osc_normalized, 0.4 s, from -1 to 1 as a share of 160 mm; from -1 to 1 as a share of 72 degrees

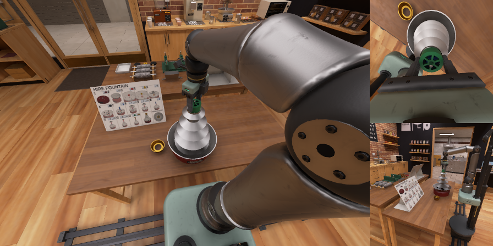R 391 35 356, 0 0 -100, 71 -71 0, 55. Base. Camera 8 138 710, 63 -10 -77, -16 -99 0

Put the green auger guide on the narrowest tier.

[0.000, 0.000, -0.004, 0.000, 0.000, 0.000, -0.32, 0.000, 0.000, 0.000]
